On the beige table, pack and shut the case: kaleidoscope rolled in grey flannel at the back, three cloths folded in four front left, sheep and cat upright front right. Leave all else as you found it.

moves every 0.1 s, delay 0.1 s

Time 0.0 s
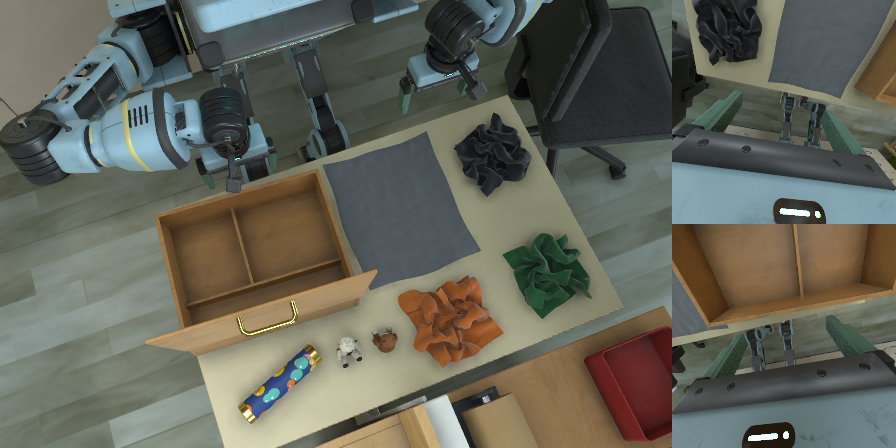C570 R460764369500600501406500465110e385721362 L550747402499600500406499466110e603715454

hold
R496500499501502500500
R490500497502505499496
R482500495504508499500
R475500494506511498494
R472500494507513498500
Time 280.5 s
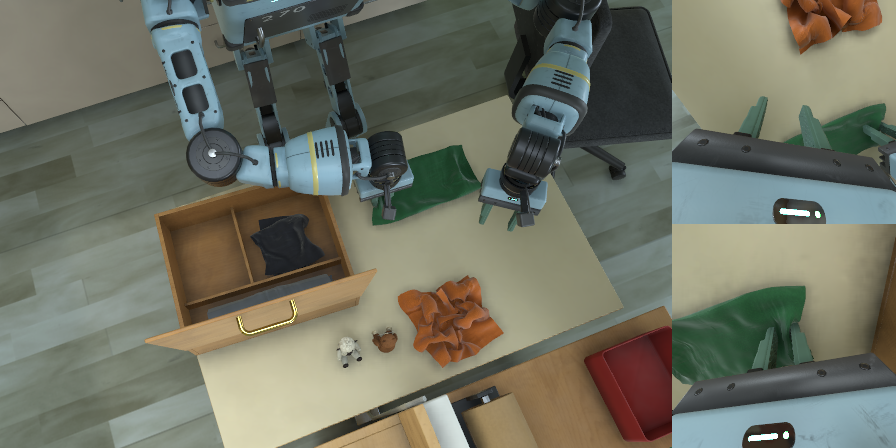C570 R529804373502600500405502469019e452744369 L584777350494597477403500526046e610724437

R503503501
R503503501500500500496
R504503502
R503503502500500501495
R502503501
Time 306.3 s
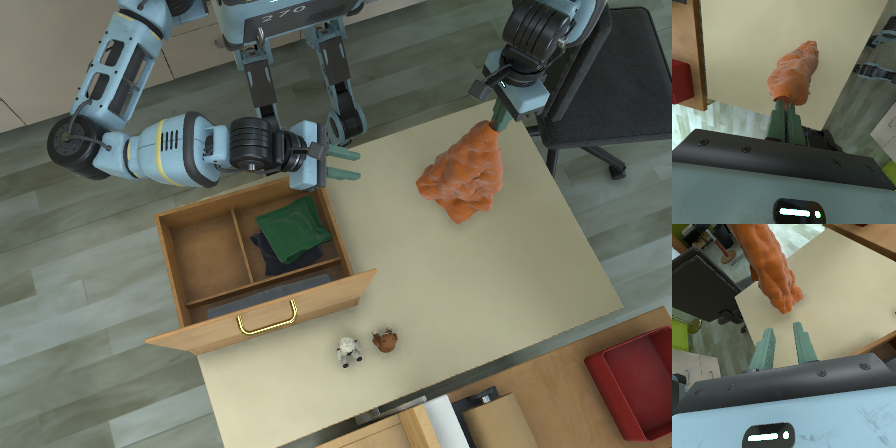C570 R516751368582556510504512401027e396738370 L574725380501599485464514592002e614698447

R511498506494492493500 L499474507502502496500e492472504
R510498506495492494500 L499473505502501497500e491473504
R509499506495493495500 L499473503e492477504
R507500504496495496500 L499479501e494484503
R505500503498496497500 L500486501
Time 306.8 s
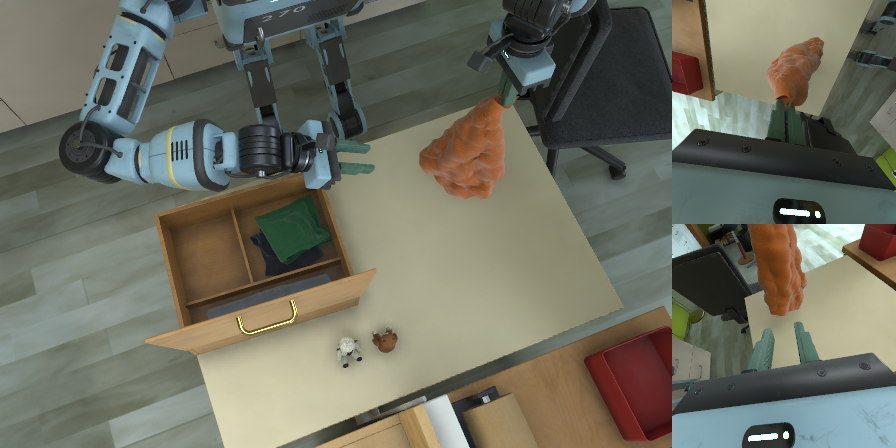C570 R521750371586548517519501402030e400742370 L574711382505599487466514593002e610685449

L500492500
L500497500
hold
hold
hold
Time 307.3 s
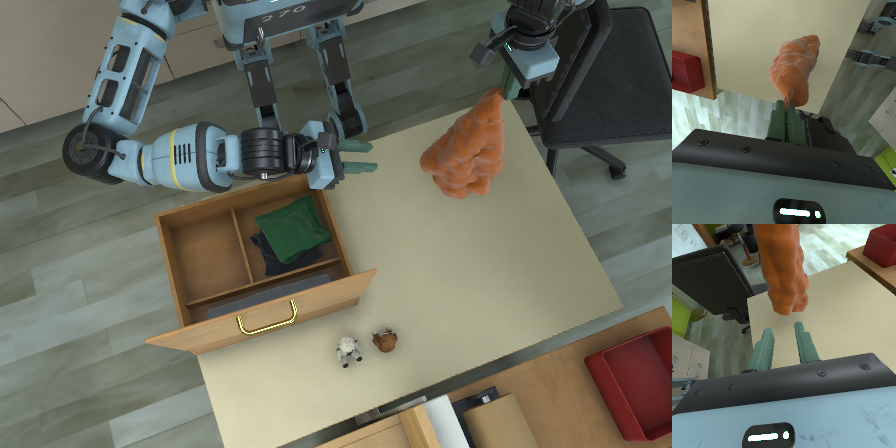C570 R521750372586547518521500402030e400742370 L574709382505599487466514593002e610684449

hold
hold
hold
hold
hold
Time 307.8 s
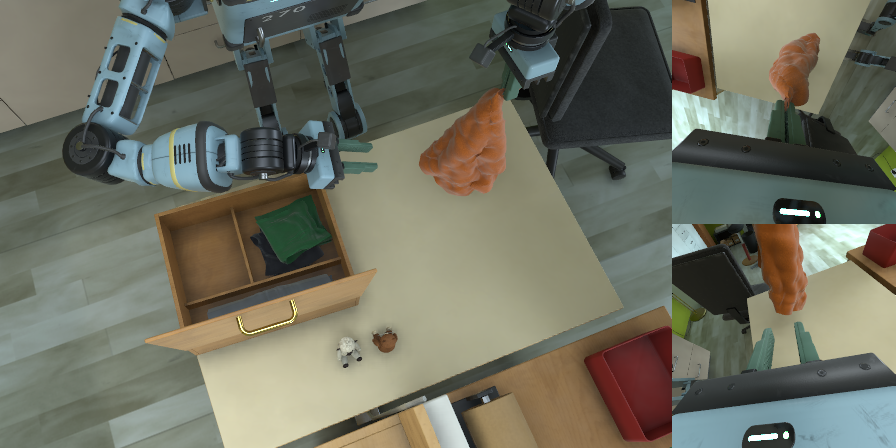C570 R521750372586547518521500402030e400742370 L574709382505599487466514593002e610684449

hold
hold
hold
hold
hold
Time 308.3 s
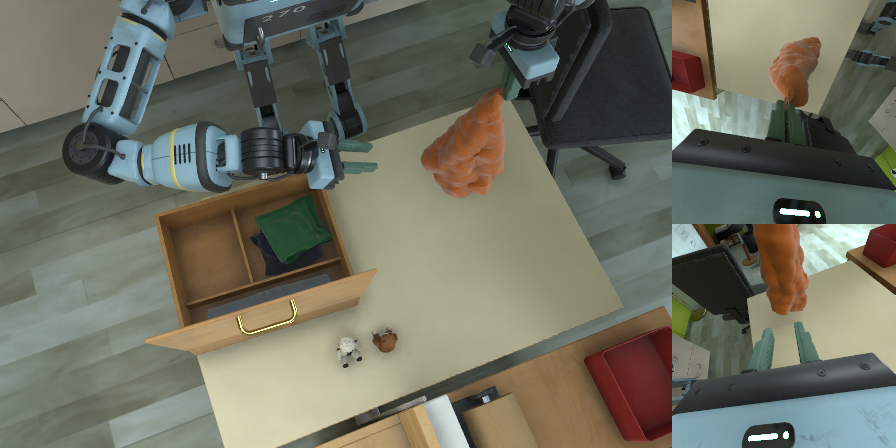C570 R521750372586547518521500402030e400742370 L574709382505599487466514593002e610684449

hold
hold
hold
hold
hold
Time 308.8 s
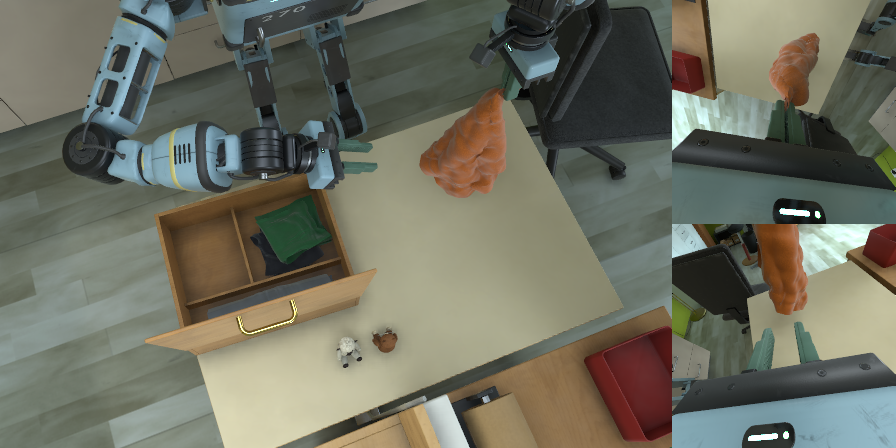C570 R521750372586547518521500402030e400742370 L574709382505599487466514593002e610684449

hold
hold
hold
hold
hold
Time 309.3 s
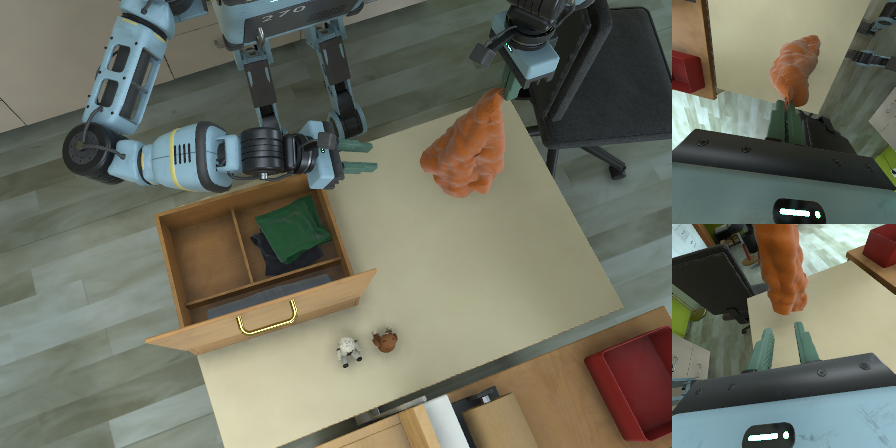C570 R521750372586547518521500402030e400742370 L574709382505599487466514593002e610684449

hold
hold
hold
hold
hold
hold
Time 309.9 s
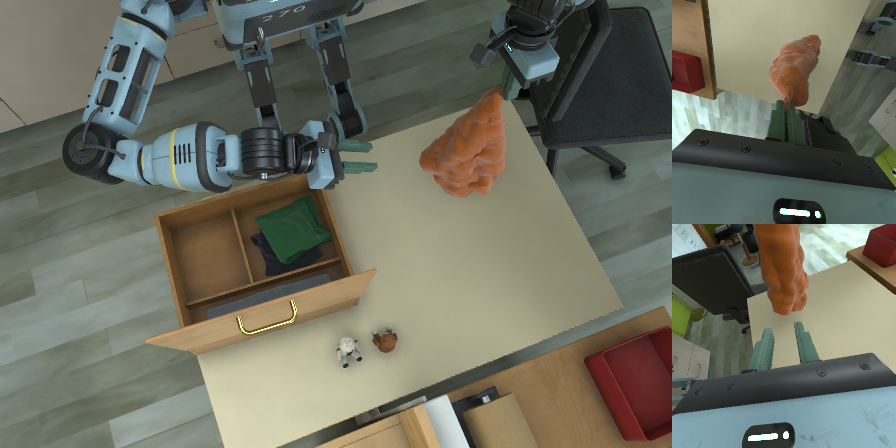C570 R521750372586547518521500402030e400742370 L574709382505599487466514593002e610684449

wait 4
L500500500499496501500
L500500500499492501500
L500499500499488502500
L500499499499484502500
L500500500499482502500
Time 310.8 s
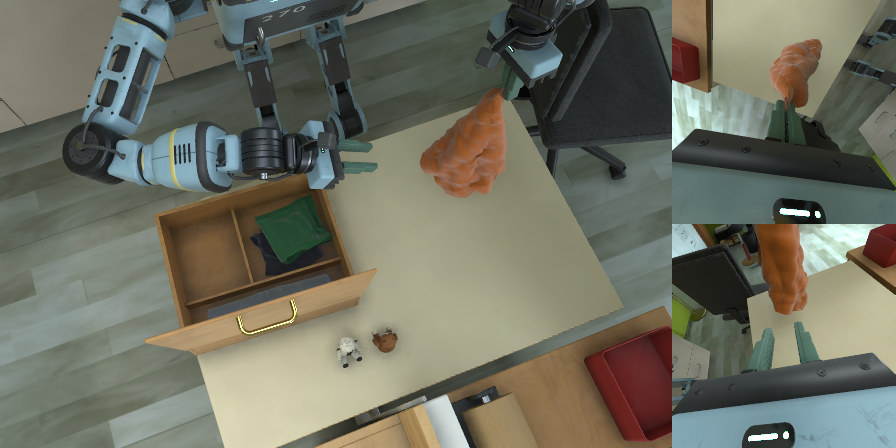C570 R521750372586547518521500402030e400742370 L574709382505599487450514585002e610684449

L500500500499482502500
L500500500499482502500e499495503
L500500499499482503500
L499500500499482503500
L499500500499482502500
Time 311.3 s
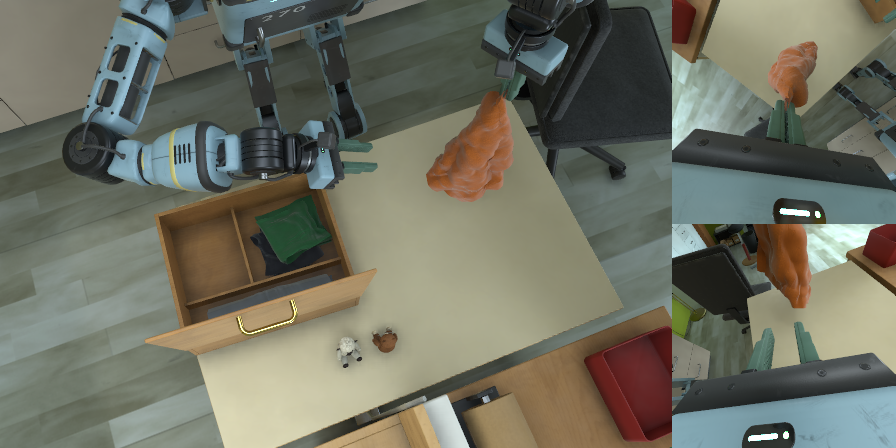C570 R521750372586547518521500402030e400742370 L573709382505599487423512563002e609683450

L500499499499483502500
L500499499499483502500
L499500500499482502500
L499500500499482502500e498495502
L499500499499482502500
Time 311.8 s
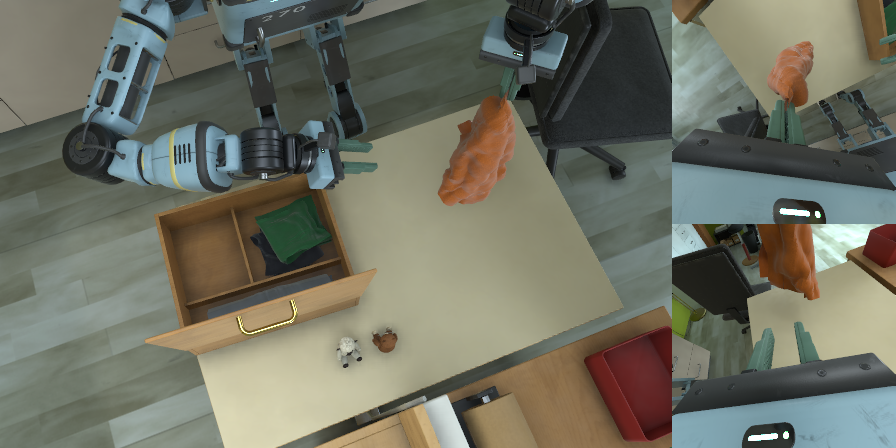C570 R521750372586547518521501402030e400742370 L573709382505599487406509533002e609681450

L499500499499482503500
L499499499499483503500
L499499499500483502500
L499500499500482502500
R500500500 L499500499499482502500
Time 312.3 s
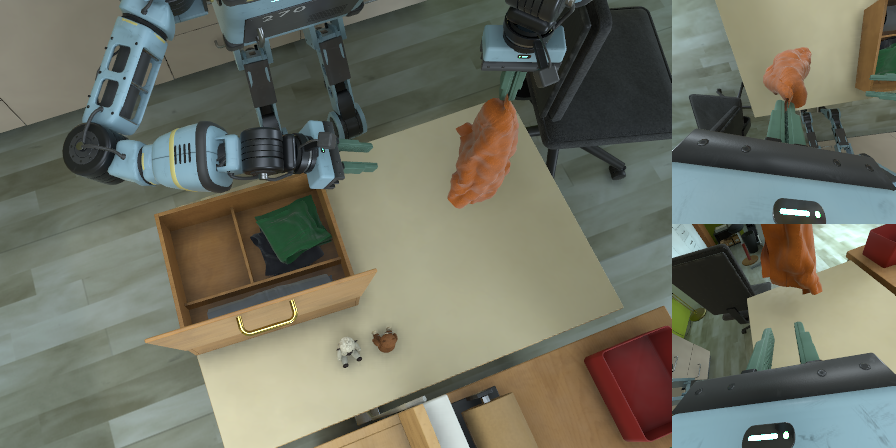C570 R521750372586547518521500402030e400742370 L572709381505599488400505499002e608680450

L499500500499483502500e498495502
L499500500499483502500
L499500499500482503500
L499500499500482503500
L499500499501483504500
